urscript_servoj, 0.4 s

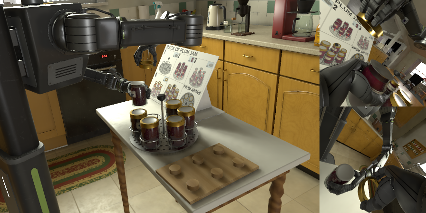R joints 85 30 -87 86 123 -69 -76, 489 -15 241, 6 13 -99, -54 84 8, 60, tips 13 3 104, 18 76 105, 4 77 105, -11 72 102, -23 72 92. L joints 46 38 -83 92 -19 29 149, 406 -43 133, -55 -82 -17, -83 56 -2, 54, tips 13 -3 104, 18 -69 105, 4 -70 105, -11 -73 102, -23 -76 91. Torso joints 730. Base. Camera -354 -848 532, 68 62 -39, 65 -75 -7
servoj([1.4776, 0.5190, -1.5233, 1.4967, 2.1418, -1.2104, -1.3260]) # right
rq_move(64) # right
set_thumb([0.013, 0.003, 0.104]) # right
set_index([0.018, 0.076, 0.105]) # right
set_middle([0.004, 0.077, 0.105]) # right
set_ring([-0.011, 0.072, 0.102]) # right
set_little([-0.023, 0.072, 0.092]) # right
servoj([0.7958, 0.6574, -1.4473, 1.6101, -0.3240, 0.5149, 2.5919]) # left
rq_move(84) # left
set_thumb([0.013, -0.003, 0.104]) # left
set_index([0.018, -0.069, 0.105]) # left
set_middle([0.004, -0.070, 0.105]) # left
set_ring([-0.011, -0.073, 0.102]) # left
set_little([-0.023, -0.076, 0.091]) # left
set_torso([0.730])
set_base([0.000, 0.000, 0.0000])

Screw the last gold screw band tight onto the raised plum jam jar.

servoj([1.6835, 0.5842, -1.7354, 1.5061, 2.4310, -1.3711, -1.6940]) # right
rq_move(111) # right
set_thumb([0.013, 0.024, 0.103]) # right
set_index([0.018, 0.064, 0.105]) # right
set_middle([0.004, 0.070, 0.105]) # right
set_ring([-0.011, 0.070, 0.102]) # right
servoj([1.0010, 0.5186, -1.4966, 1.4015, -0.3256, 0.6741, 2.7339]) # left
rq_move(131) # left
set_thumb([0.013, -0.048, 0.095]) # left
set_index([0.018, -0.044, 0.100]) # left
set_middle([0.003, -0.056, 0.102]) # left
set_ring([-0.011, -0.065, 0.101]) # left
set_little([-0.022, -0.075, 0.091]) # left
set_base([0.000, 0.000, 0.0001])
